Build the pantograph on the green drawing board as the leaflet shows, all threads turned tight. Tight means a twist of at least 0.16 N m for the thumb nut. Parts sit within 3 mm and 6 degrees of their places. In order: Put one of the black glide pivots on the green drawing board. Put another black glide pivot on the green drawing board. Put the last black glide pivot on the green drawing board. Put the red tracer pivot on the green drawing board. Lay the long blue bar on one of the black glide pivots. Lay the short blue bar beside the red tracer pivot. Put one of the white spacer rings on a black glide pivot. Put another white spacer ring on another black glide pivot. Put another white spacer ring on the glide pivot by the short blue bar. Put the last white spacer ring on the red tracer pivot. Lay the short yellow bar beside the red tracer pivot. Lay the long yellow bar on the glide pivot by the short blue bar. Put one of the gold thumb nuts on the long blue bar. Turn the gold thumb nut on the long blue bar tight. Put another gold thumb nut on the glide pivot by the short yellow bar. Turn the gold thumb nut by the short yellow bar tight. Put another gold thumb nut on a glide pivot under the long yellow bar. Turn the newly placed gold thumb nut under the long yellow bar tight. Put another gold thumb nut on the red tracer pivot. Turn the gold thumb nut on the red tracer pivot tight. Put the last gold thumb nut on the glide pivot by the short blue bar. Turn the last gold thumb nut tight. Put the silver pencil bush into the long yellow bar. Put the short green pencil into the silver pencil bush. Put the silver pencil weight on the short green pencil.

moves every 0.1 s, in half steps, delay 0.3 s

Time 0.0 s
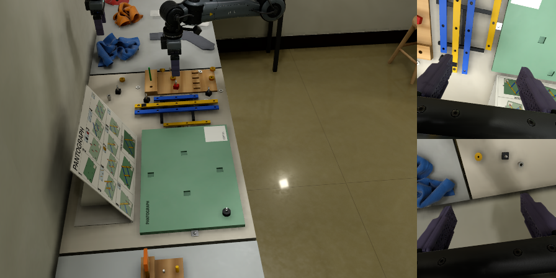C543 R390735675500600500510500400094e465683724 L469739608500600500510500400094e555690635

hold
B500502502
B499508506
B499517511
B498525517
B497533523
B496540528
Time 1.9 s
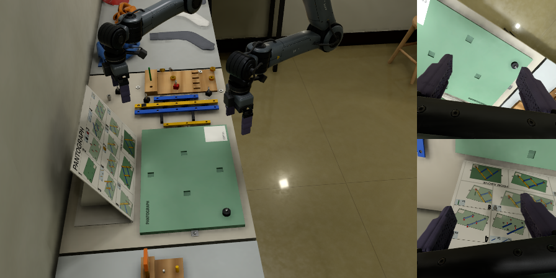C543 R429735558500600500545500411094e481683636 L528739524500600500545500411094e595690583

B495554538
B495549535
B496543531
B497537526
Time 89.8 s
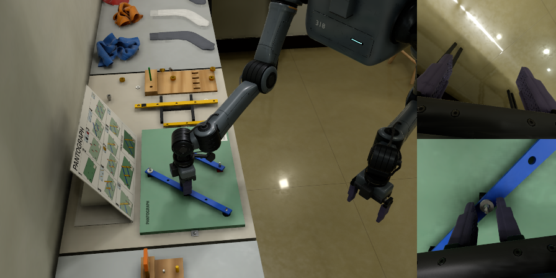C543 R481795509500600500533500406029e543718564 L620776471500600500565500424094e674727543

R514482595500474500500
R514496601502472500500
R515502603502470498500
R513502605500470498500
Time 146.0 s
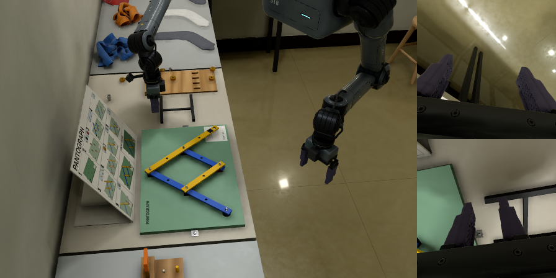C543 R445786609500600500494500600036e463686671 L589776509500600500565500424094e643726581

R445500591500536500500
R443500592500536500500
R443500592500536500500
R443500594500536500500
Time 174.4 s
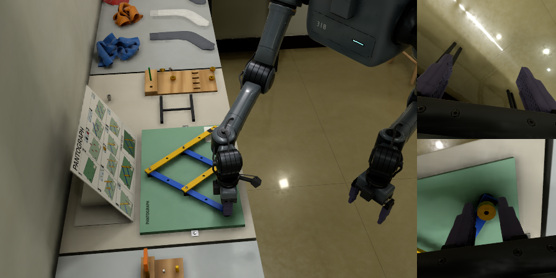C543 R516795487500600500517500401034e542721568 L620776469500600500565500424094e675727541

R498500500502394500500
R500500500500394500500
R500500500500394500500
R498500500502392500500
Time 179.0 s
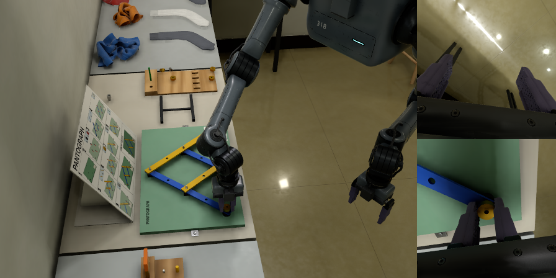C543 R515795487500600500600500499024e529710562 L621776469500600500565500424094e675726541

R500502500500608500500
R500502500500608500500
R500502500500606500500
R500502500498606500500
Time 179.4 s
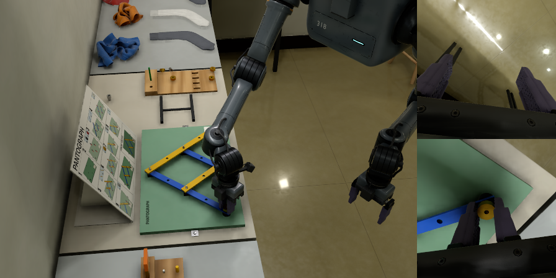C543 R515795487500600500566500425024e536717566 L621776469500600500565500424094e675726541

R500502500498608500500
R500502500500608500500
R500502500500608500500
R500502500498608500500
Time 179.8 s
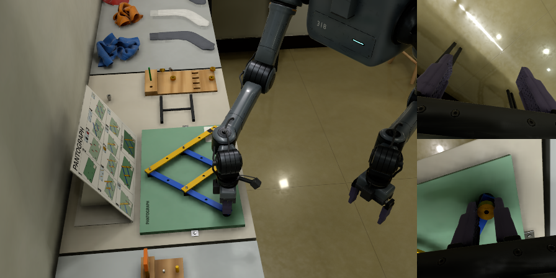C543 R515795487500600500489500401024e544722569 L621776469500600500565500424094e675726541

R500502500498608500500
R500502500500608500500
R500502500500606500500e509500493
R500502500500582500500
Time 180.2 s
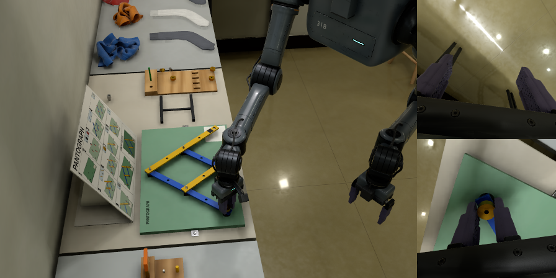C543 R515795487500600500418500442024e550724569 L621776469500600500565500424094e675726541

R500502500500538500500
hold
hold
R500502500500500500510
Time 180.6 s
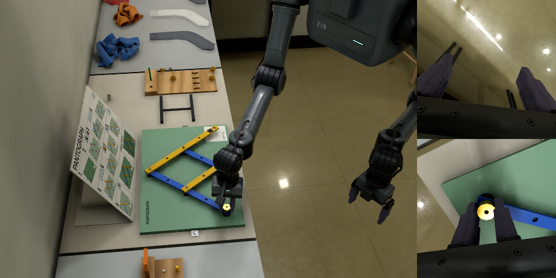C543 R515796487500600500401500514024e553724568 L620776469500600500565500424094e675727541

hold
hold
hold
hold
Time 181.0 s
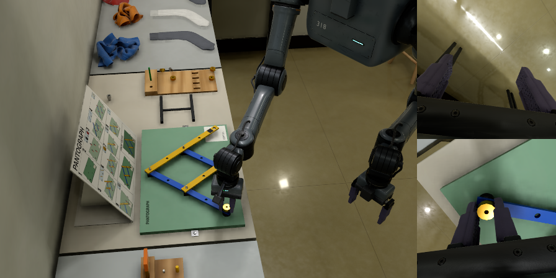C543 R515796487500600500402500519024e553724568 L620776469500600500565500424094e675727541

hold
R500498498500490500500
R500500498500452500500
R500500500500412500500
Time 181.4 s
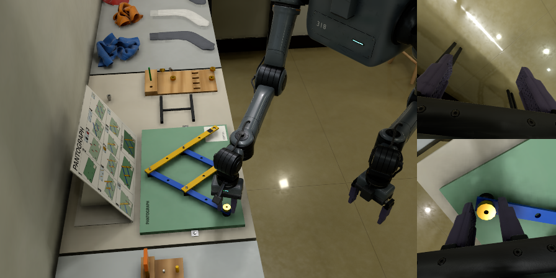C543 R515796487500600500402500519034e553724567 L620776469500600500565500424094e675727541

R500500500500396500500
R500498500498392500500
R500500500498392500500
R500500500500392500500
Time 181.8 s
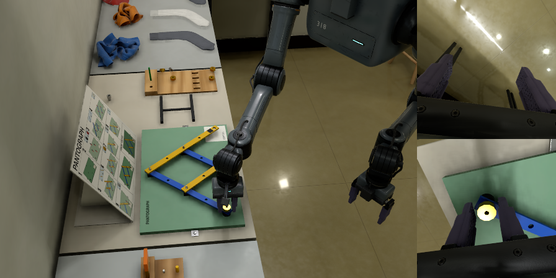C543 R515796487500600501401500483034e551724568 L620776469500600500565500424094e675727541

R500500500502394498500
R500500500500394498500e469486492
R500500500500394500500
R498500502500394500500
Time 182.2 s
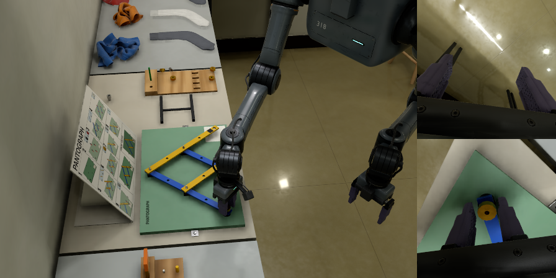C543 R516796487499600500447499415034e547724570 L621776469500600500565500424094e675727541

R500500500500392498500
R500498500502394498500
R500498500502394500500
R500500500500392500500e460468483
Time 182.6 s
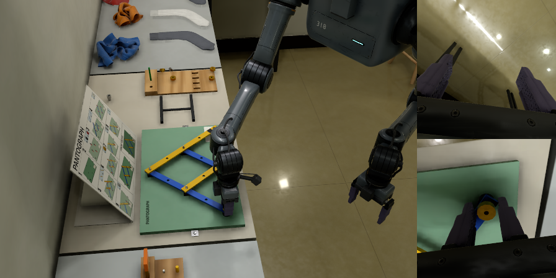C543 R516796487499600500528500404034e540720568 L620776469500600500565500424094e675727541

R500500500500394498500
R498500500500394498500
R498500500500392500500
R500500500500394500500
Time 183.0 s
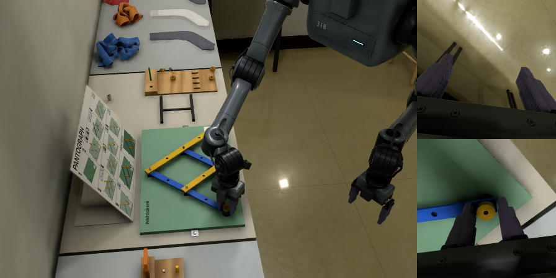C543 R516796487499600500590501457034e532714564 L621776469500600500565500424094e675727541

R500498498500394500500
R498498500502392500500
R500500500500392500500
R500500500500392500500
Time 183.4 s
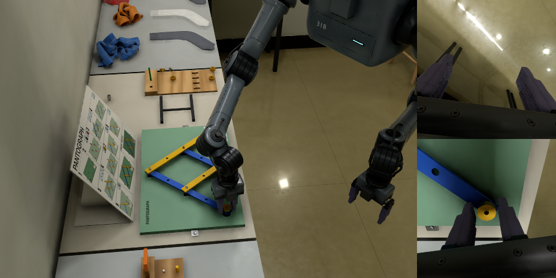C543 R515796487500600500593500537034e526708561 L620776469500600500565500424094e675727541

R500500500500394500500
R500498498500394500500
R500498498500392500500
R500500500500392500500
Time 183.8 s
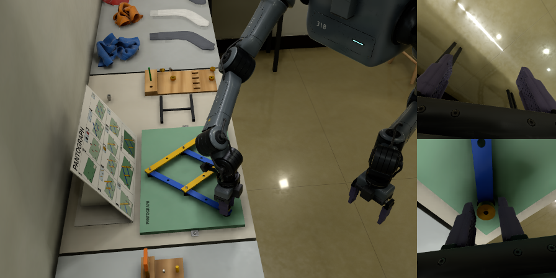C543 R515796488500600500534500594034e523703558 L620776469500600500565500424094e675727541

R502500500500392500500
R500500498500392500500
R500500498500392500500
R500500500500400500500
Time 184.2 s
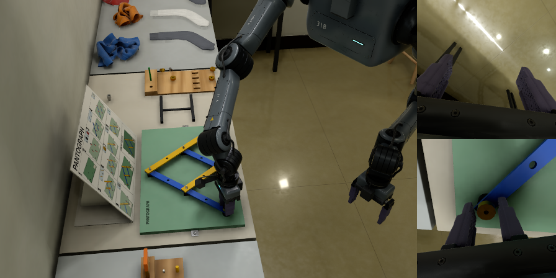C543 R515796487500600500453500588034e521698555 L620776469500600500565500424094e675727541

R500498500500438500500
hold
R500500500
hold
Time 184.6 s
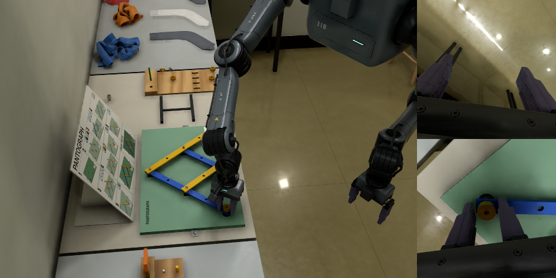C543 R515796487500600500404500527034e519694553 L620776469500600500565500424094e675727541

hold
hold
R500500500500500500466
hold
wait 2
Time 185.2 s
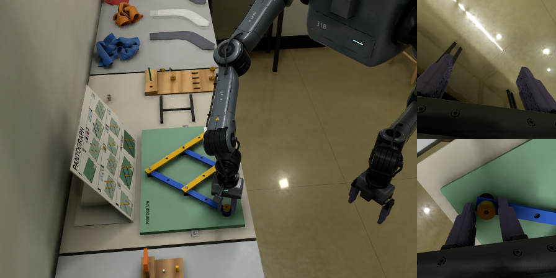C543 R515796487500600500402500518034e519694553 L620776469500600500565500424094e675727541

hold
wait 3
R500500500500524500500
R500500500500570500500
R500500500500600500500
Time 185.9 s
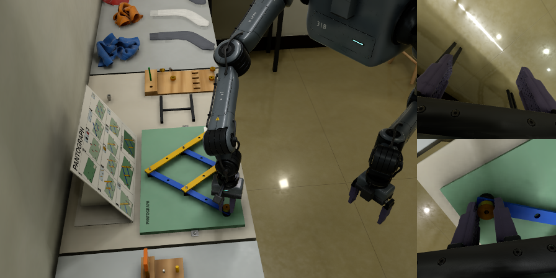C543 R515796487500600500402500518024e519694553 L620776469500600500565500424094e675727541

R500500500500606500500
R500500500500606498500
R500500500500608500500
R500500500500608500500
